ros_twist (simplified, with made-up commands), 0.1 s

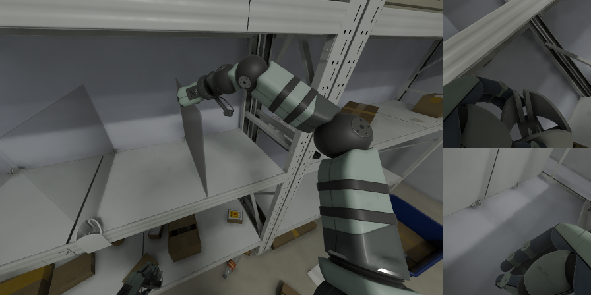R 662 -116 1379, 91 -7 -40, 2 99 -13, 2, tips 13 29 105, 18 44 106, 3 43 106, -10 41 100. L 368 138 875, 28 -43 -86, -76 45 -47, 44, tips 13 -11 104, 21 -68 105, 5 -66 105, -9 -36 47. Base. Head -22 36. Camera 137 -32 1552, 75 -30 -58, -37 -93 0

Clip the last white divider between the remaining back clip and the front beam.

right_twist: {linear: {x: 0.000, y: 0.000, z: 0.000}, angular: {x: 0.00, y: 0.00, z: 0.00}}
right_gripper: {position: 0.002}
right_thumb: {thumb_x: -0.005, thumb_y: -0.014, thumb_z: -0.005}
right_index: {index_x: 0.000, index_y: 0.017, index_z: 0.003}
right_middle: {middle_x: 0.000, middle_y: 0.000, middle_z: 0.000}
right_ring: {ring_x: -0.001, ring_y: 0.010, ring_z: 0.001}
left_twist: {linear: {x: -0.038, y: -0.139, z: 0.092}, angular: {x: -0.30, y: -0.08, z: 0.08}}
left_gripper: {position: 0.029}
left_thumb: {thumb_x: 0.000, thumb_y: 0.000, thumb_z: 0.000}
left_index: {index_x: 0.000, index_y: 0.000, index_z: 0.000}
left_middle: {middle_x: 0.000, middle_y: 0.000, middle_z: 0.000}
left_ring: {ring_x: 0.000, ring_y: 0.000, ring_z: 0.000}
cmd_vel: {linear: {x: 0.000, y: 0.000}, angular: {z: 0.00}}
head: {pan: 0.00, tilt: 0.00}
